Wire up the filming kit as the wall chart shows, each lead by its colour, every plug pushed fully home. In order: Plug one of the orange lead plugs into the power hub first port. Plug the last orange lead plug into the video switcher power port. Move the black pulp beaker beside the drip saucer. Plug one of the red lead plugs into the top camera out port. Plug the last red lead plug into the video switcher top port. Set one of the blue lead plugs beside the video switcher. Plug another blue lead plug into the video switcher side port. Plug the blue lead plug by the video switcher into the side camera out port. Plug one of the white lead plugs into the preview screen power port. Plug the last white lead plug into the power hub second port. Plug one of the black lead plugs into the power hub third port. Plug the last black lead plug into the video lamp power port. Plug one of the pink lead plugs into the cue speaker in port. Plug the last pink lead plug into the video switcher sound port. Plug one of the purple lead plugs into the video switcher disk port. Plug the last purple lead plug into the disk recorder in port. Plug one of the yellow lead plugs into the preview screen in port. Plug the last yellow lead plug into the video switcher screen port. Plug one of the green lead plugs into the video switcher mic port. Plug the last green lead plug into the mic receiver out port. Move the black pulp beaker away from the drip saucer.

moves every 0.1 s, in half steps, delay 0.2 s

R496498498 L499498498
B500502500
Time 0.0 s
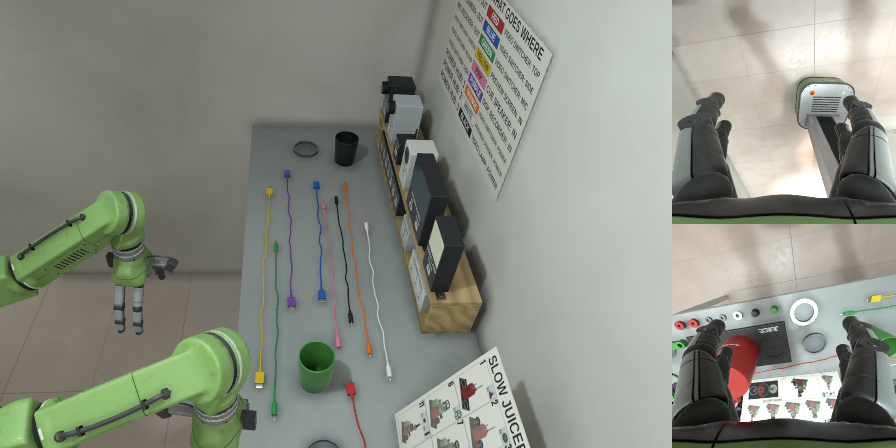C543 R472706338500600500507500600126t518426647i518574647m482574647r482426647e399660316 L413730429500600500493500400126t518574647i518426647m482426647r482574647e347695399

L496498498 B501506501
B503511502
B504517503
L501502504 B505524503
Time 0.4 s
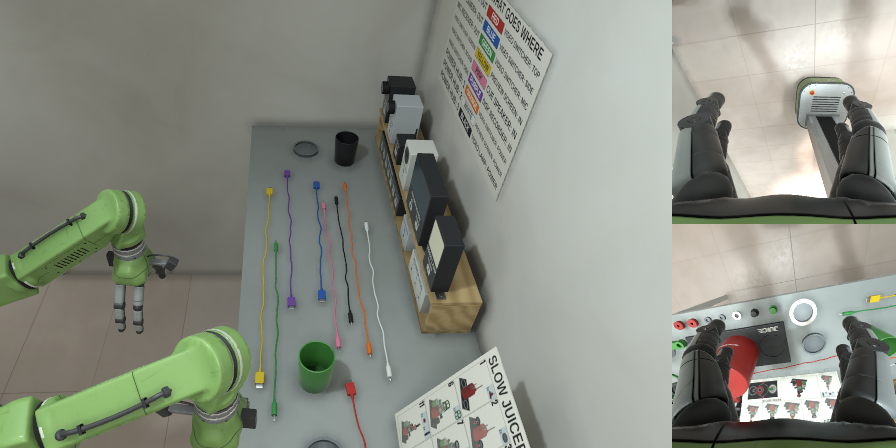C543 R472706339500600500507500600126t518426647i518574647m482574647r482426647e400660317 L413730430500600500493500400126t518574647i518426647m482426647r482574647e347695400

B506530504
B507535505
B508539506
B509544506
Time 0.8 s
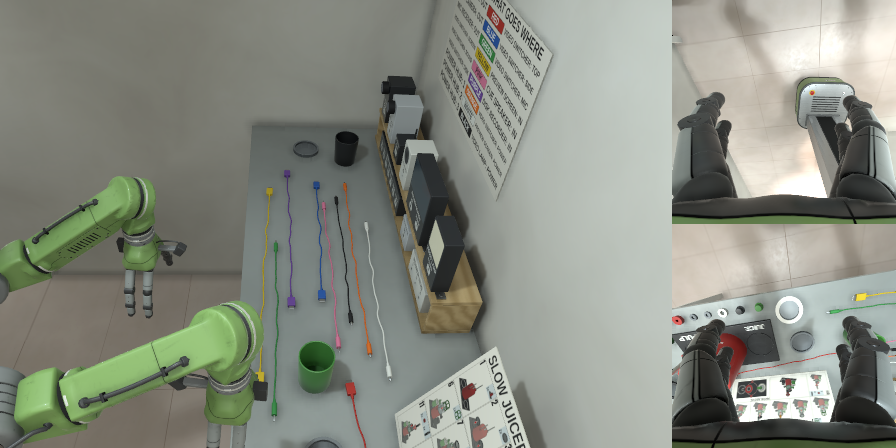C543 R476706354500600500505500600126t518426647i518574647m482574647r482426647e404660331 L416730444500600500494500400126t518574647i518426647m482426647r482574647e350695413

B509548507
B510552507
B511556508
B512559508
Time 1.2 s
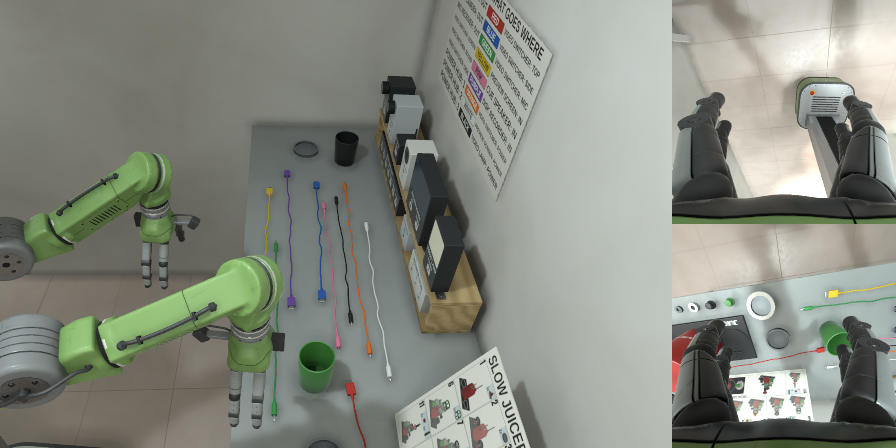C543 R480706373500600500504500600126t518426647i518574647m482574647r482426647e408660347 L419730463500600500496500400126t518574647i518426647m482426647r482574647e353695428

B512561509
B512563509
B512564509
B513564509
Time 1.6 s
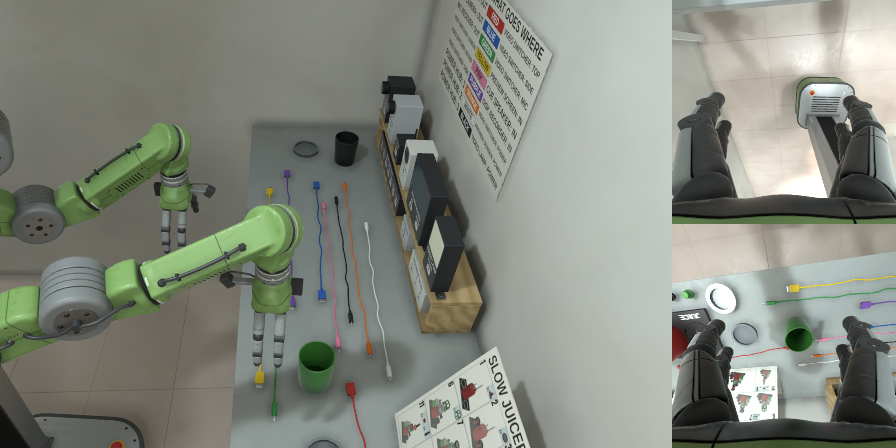C543 R486706403500600500501500600126t518426647i518574647m482574647r482426647e414660374 L422730490500600500499500400126t518574647i518426647m482426647r482574647e358695453

B513565510
B513565510
B513564509
B512562509
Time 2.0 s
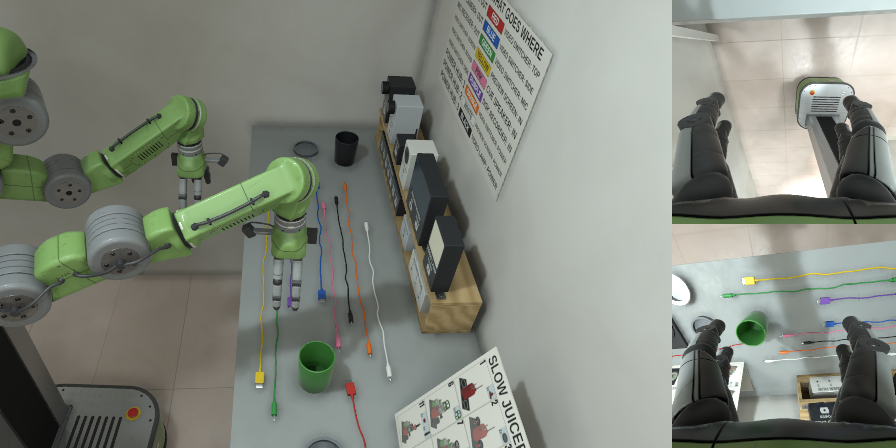C543 R492706435500600500498500600126t518426647i518574647m482574647r482426647e420660403 L425730521500600500501500400126t518574647i518426647m482426647r482574647e362695481

B512561509
R497498495 B511558508
B511555507
B510552507
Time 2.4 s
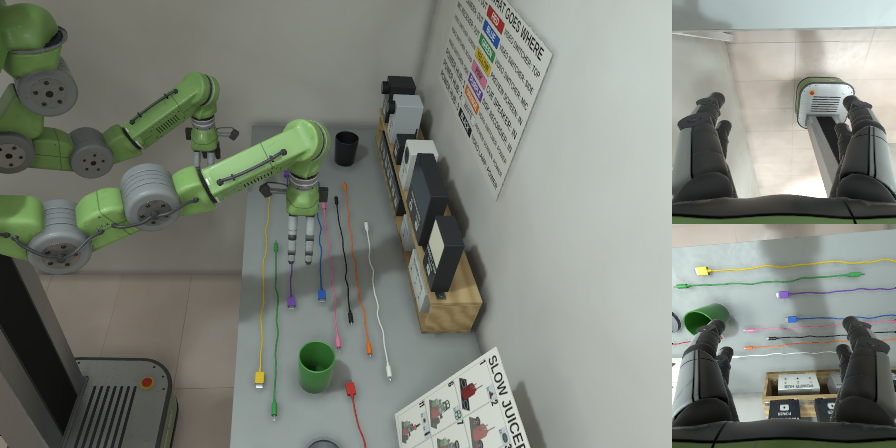C543 R496706466500600500496500600126t518426647i518574647m482574647r482426647e426660433 L428730550500600500504500400126t518574647i518426647m482426647r482574647e365695509

B510548507
B509544507
B508539506
B506534505
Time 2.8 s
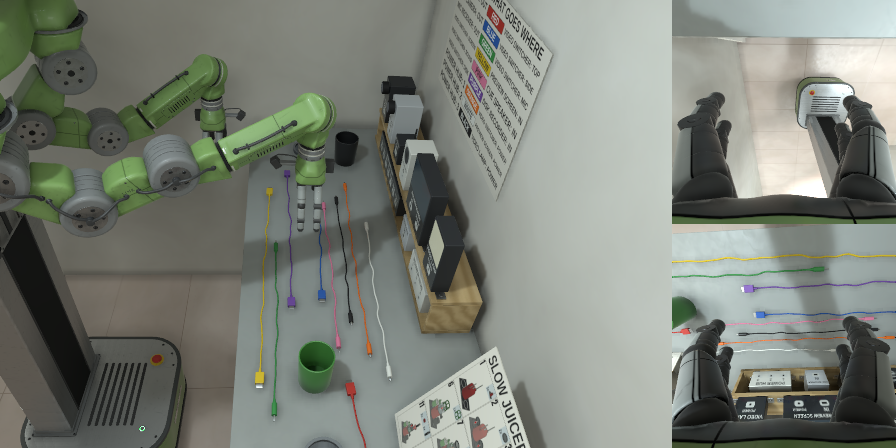C543 R499706491500600500494500600126t518426647i518574647m482574647r482426647e430660457 L429730573500600500506500400126t518574647i518426647m482426647r482574647e367695532

B505528504
B505523503
B504517502
B502511501
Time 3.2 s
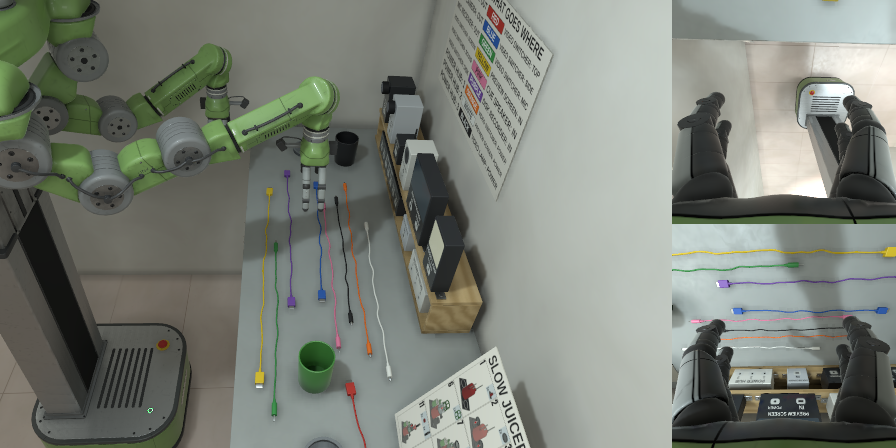C543 R501706507500600500492500600126t518426647i518574647m482574647r482426647e432660473 L430730588500600500507500400126t518574647i518426647m482426647r482574647e368694547

hold
hold
hold
hold
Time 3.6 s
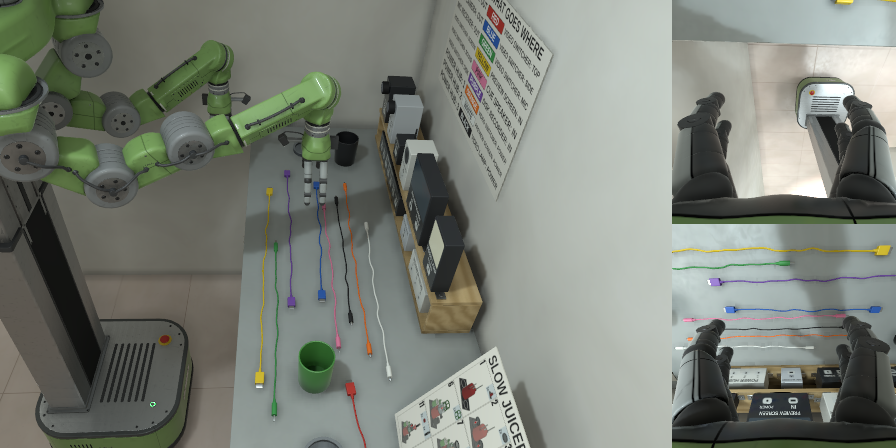C543 R502706511500600500492500600126t518426647i518574647m482574647r482426647e433660479 L430730593500600500508500400126t518574647i518426647m482426647r482574647e369694553

hold
hold
hold
hold
